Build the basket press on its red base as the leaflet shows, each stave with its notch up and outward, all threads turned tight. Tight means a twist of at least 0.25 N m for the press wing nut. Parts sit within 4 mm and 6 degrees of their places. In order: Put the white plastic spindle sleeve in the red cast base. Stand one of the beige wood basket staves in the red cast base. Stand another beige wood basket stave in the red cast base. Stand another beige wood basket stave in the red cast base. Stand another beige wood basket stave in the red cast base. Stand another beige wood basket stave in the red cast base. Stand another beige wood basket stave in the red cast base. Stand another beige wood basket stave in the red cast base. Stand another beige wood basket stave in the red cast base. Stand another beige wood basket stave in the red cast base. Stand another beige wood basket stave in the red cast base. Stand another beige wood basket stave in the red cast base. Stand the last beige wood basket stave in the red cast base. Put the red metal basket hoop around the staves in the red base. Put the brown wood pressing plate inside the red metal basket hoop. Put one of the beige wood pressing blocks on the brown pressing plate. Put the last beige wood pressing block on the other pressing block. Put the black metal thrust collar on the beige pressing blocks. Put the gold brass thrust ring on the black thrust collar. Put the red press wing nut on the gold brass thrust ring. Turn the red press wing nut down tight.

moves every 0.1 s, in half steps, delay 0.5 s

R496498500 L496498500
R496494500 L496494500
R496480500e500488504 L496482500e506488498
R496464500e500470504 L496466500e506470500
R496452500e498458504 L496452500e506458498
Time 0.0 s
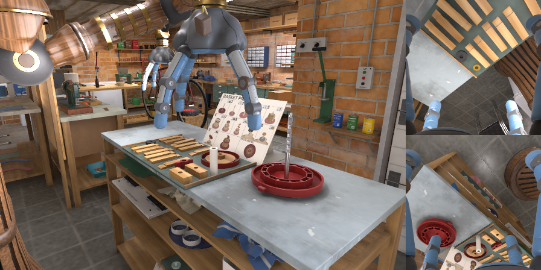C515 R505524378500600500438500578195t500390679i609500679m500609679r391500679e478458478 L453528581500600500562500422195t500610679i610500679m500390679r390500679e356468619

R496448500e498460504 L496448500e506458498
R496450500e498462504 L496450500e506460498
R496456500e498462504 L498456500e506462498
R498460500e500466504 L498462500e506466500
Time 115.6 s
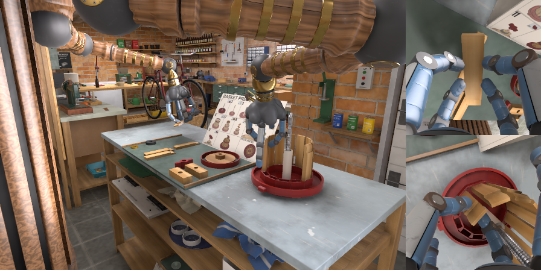C515 R556566483514594531592500461017t500482678i617500677m500518678r381500676e573486360 L476564591536592485584474547041t500531677i529498677m503471676r471503677e351479573

R466392526520496540500i504500496r495500496 L550484376458454496500e510506504
R454418536520496544500i503500498 L550490376458458496500t501490495m488511494r513488493e522502508
R444448544518496542500r495500496 L548492386458462498500e534480514
R434480550514498534500r495500496 L540494398462468498500
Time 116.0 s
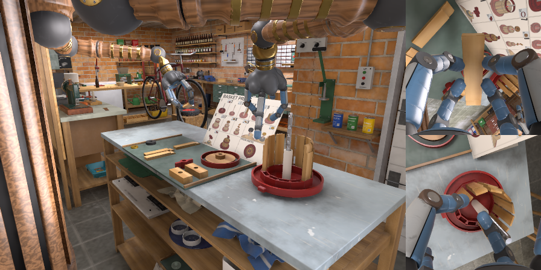C515 R554537484508594534592506461027t500477679i641500662m500523679r359500662e573473359 L483548574556580477555485582041t500531677i529498677m502471676r471502677e342481570

R430504552510500528500r497500497 L536492404464472498500
R434510546508502522500 L534492406464472500500
R448510534506502518500 L536492406464472500500e542542510
R460508526506500514500r497500497 L536492404464472500500
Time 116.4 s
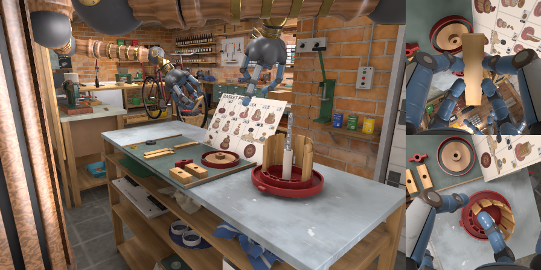C515 R546519491483588545587534465028t500476679i646500658m500524679r357500661e573479359 L493546551565572474528509596041t500531677i529498677m502470676r471502677e346478571

R476504514504500508500 L532492412468476500500
R490502504r496500496 L526492426472480500500
L516494454482488500500e522558494
hold
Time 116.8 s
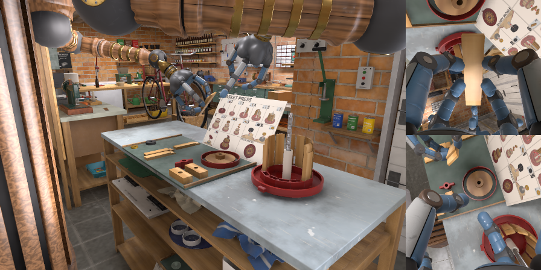C515 R530520503466579551578554468028t500476679i646500657m500524679r357500660e573487367 L503544528571564471503539592041t500531677i529497677m502470676r471502677e354480574

Rr497500497
hold
Rr497500497
hold
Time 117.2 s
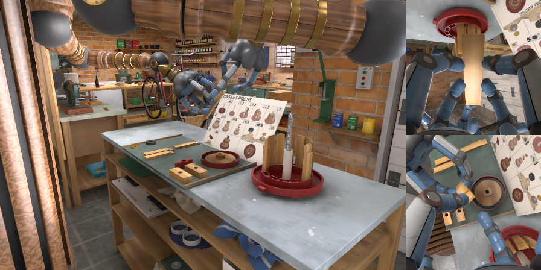C515 R527521505463577552576557469028t500476679i646500657m500524679r357500660e573490369 L509543513575558469490556582041t500531677i529497677m502470676r471502677e359498573

L498500496
Rr497500497 L498502496
hold
hold
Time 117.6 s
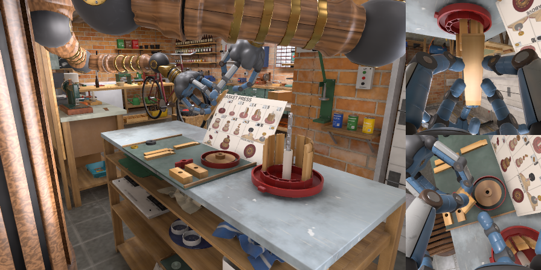C515 R527521505463577552576557469028t500476679i646500657m500524679r358500661e573490369 L509542513576558469490557582041t500531677i529497677m502470676r471502677e359498573

R492506498502500500500r497500497
R482518498
R472534502502502500500r497500497
R466544508t500504500m500498500r494500495
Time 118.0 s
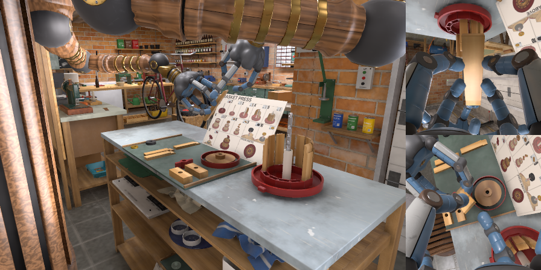C515 R527521505463577552576557469028t500476679i646500657m500524679r359500662e573490369 L509543513576558469490557582041t500531677i529497677m502470676r471502677e359499572

R468542508t500503499m500498499
R476532506t500506497i497500503m500492496r496500497
R486518502t500504500i500500499m500496500r497500497
Ri500500499
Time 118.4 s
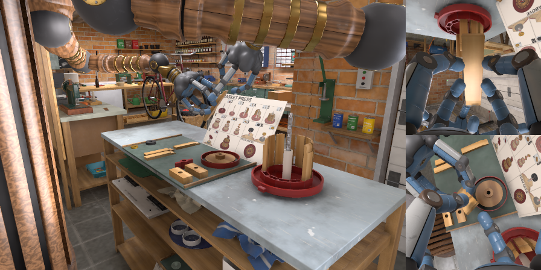C515 R524525506463577553576558469028t500476679i646500657m500524679r360500663e573493369 L509543513576558469490557582041t500531677i529497677m502470676r471502677e359499572

Rt500502501i502500498m500500502
Rt500505500m500497501
Rt500505500m500496500
Rt500502500m500495500
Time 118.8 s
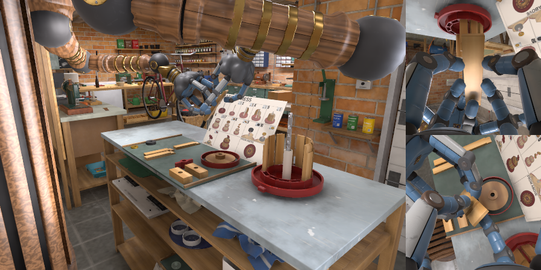C515 R518533508464577553576558469017t500482677i644500659m500518677r356500659e572496371 L509543513576558469490557582041t500531677i529497677m502470676r471502677e359499572

Rt500499500i499500501m500495500
Rt500506497i497500502m500493496r502500502 Lt501490495m488511495
Rt500512493i493500506m500487491r508500506
Rt500516491i492500506m500483488 Lt501492496i491504496m496508497r509496496
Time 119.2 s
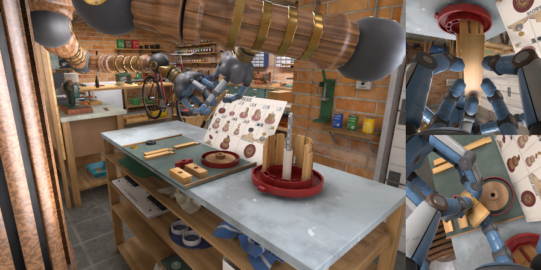C515 R518532508464577553576558469012t500485679i647500657m500517679r354500658e572496371 L509543513576558469490557582041t500531677i529497677m502470676r471502677e359499572

Rt500514492i492500506m500482489r508500506 Lt500498499i497503499m497503499r503497499
Ri492500506r508500506 Lt500501500i500501500m500500499r499500500
Ri492500505r508500505 Lt500502500i501501500m499499499
Ri492500505r508500505 Lt500502500i502501500m499498500r498499500
Ri492500505r508500505 Lt500503500i502502500m499498500r498499500
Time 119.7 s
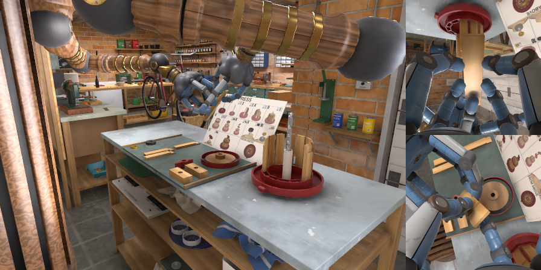C515 R518532508464577553576558469009t500487679i642500660m500515678r359500661e572497371 L509543513576558469490557582041t500531677i529497677m502470677r471502677e359499573

Ri492500505r508500505 Lt500506500i508502500m499494500r492499500
Ri493500504r508500504 Lt500509501i511503501m498490501r488498501
Ri492500504r508500504 Lm498491502r490498501
Ri493500504m499481489r507500504 Lt500504501m498494502
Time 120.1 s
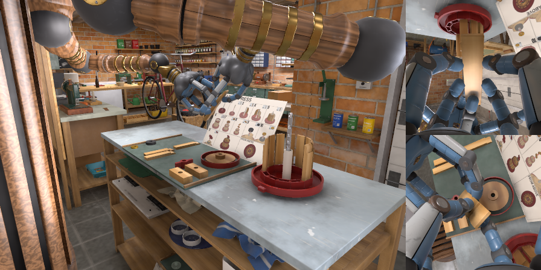C515 R518533508464577553576558469008t500487678i633500667m500515678r368500668e572497371 L509543513576558469490557582045t500533677i531496677m503468676r469503677e359499572

Lt500501501i502501501r498499501
Ri495500503r504500502 L498498498
R504502492502500498500 L494496502t500499501i499501501m500502501r501500501
R528514466504494488500 L472484518506504500500t500495500i496500500m500504500r505500500
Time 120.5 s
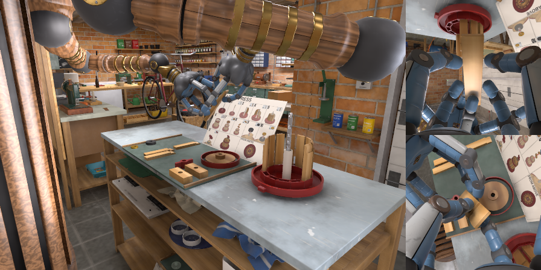C515 R518532508464577553576558469008t500488678i624500673m501515678r378500673e572496371 L509543513576558469490557582059t500540678i539498678m502462677r461501678e359499572

R550528438504488480500 L452476538514510500500t500498500i499500500m500501500r502500500e452418504
R554534426504486476500 L452488558526518498500t500496499i494500498m500506498r506500498e460390504
R548534426504486474500 L462508574536526498500t500498500i498500500m500502500r502500500e476390504
R542534430502484474500 L470518582538532500500t500496499i495500499m500505499r505500499e488418502
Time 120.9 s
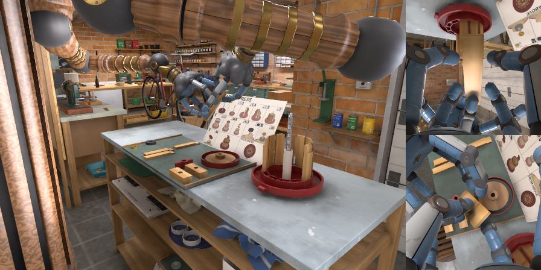C515 R519533507464577553576557469008t500487678i617500677m500515678r384500677e572497371 L509543513576558469490557582065t500542679i543500679m500458679r457500679e358498572

R540534438500486476500 L474518580532530502500t500492497i489500496m500511496r511500496e488478496
R536532444498486476500 L474516574528530502500t500501500i500500501m500499500r500500501e480522494
R534530444498486476500 L470514570526530502500e484560490
R538534438500484476500 L466514580528534502500e486592486
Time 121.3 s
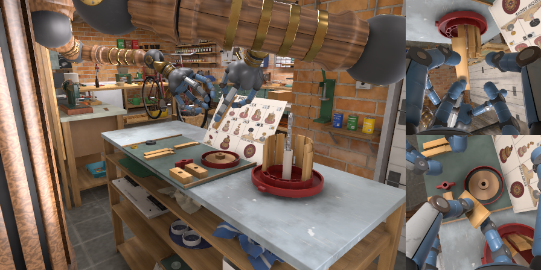C515 R529539495471580553586546478008t500487678i616500677m500515678r385500677e570498354 L500541523573561471499544590058t500539679i539500678m500462678r461500678e349478573

R546538432500482472500 L462516594532542502500r497500501e496602484
R550550440498480472500 L460526602536548502500i501500500m500499501e510582490
R554556464498480476500 L460528604540552502500e520538500
R550556484498482482500 L464538600542556504500
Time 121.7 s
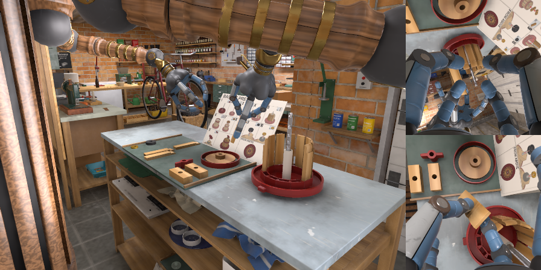C515 R538547482481584551595529489008t500488678i616500677m500515678r385500677e567497341 L494545541566569470521522595048t500535677i533500677m500467677r467500677e344481571

R538546496498486486500 L470556588546560508500
R522528500500490490500 L476576568550564512500
R508510498 L482594546554566518500
R500500496 L488608526554568524500
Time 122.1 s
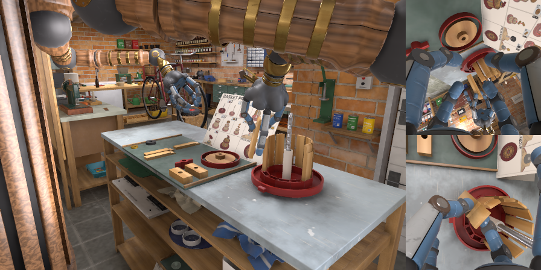C515 R549557469491586549600509503008t500488678i616500677m500515678r385500677e563497330 L485550562555577468551499586056t500538678i538500679m500462679r463500679e344497568

L496616510552570532500
L500608504544564534500
L502582502530550530500
L500550502518532520500
